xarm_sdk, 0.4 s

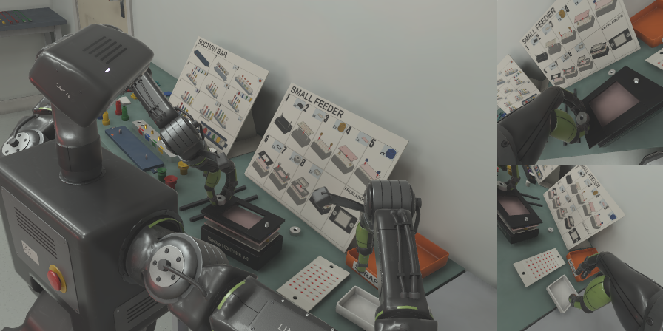R 381 -328 963, 1 1 -100, 90 43 1, 40, tips 15 19 124, 23 74 125, 6 74 125, -10 40 66, -21 40 59. L 383 51 911, 0 0 -100, -100 -2 0, 19, tips 16 -31 124, 23 -64 124, 6 -65 124, -10 -43 56, -22 -42 50. Base. Camera -315 -624 1563, 66 56 -50, 67 -74 5
right.set_servo_cartesian([380.9, -327.9, 962.6, 179.5, -0.1, 115.4])
right.set_gripper_position(356)
right.move_thumb(15.0, 19.1, 124.5)
right.move_index(23.2, 74.2, 125.3)
right.move_middle(6.0, 74.4, 124.9)
right.move_ring(-9.6, 40.4, 65.6)
right.move_little(-21.0, 39.6, 59.1)
left.set_servo_cartesian([382.9, 50.6, 910.8, -179.9, -0.1, -88.8])
left.set_gripper_position(169)
left.move_thumb(16.5, -30.5, 123.9)
left.move_index(23.5, -64.4, 124.4)
left.move_middle(6.3, -64.8, 124.1)
left.move_ring(-10.0, -43.2, 55.7)
left.move_little(-21.8, -41.9, 50.5)
base.move(0.0, 0.0, 0.0)

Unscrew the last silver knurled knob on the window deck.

right.set_servo_cartesian([381.2, -327.5, 963.1, 179.6, -0.1, 115.4])
right.set_gripper_position(355)
right.move_thumb(14.9, 19.2, 124.5)
right.move_index(23.3, 74.9, 125.2)
right.move_middle(6.0, 74.3, 124.8)
right.move_ring(-9.6, 40.4, 64.9)
right.move_little(-21.6, 39.5, 58.5)
left.set_servo_cartesian([385.1, 52.6, 911.3, -179.7, 0.0, -45.2])
left.set_gripper_position(36)
left.move_thumb(17.0, -56.7, 113.5)
left.move_index(21.3, -51.5, 120.1)
left.move_middle(5.3, -53.7, 119.1)
left.move_ring(-9.9, -42.8, 55.7)
left.move_little(-21.4, -41.7, 50.7)
base.move(0.1, 0.2, 0.0)
